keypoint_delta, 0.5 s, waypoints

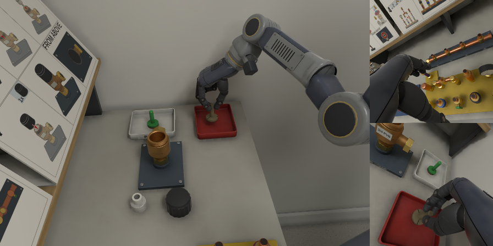R 47 518 680, 0 100 0, -99 0 11, 4, tips 15 36 124, 23 55 125, 6 56 125, -10 42 59, -22 41 54. L 128 328 106, 0 100 0, 94 0 35, 96, tips 15 12 123, 21 -106 124, 4 -106 125, -13 -107 122, -28 -104 102. Base. Camera 591, -4 65 76, 100 6 0

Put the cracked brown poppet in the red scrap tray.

R501517500495500501504500500t500506498i500499500m500497499r500500500l500500500 L500500500500500500500500500 B500500500
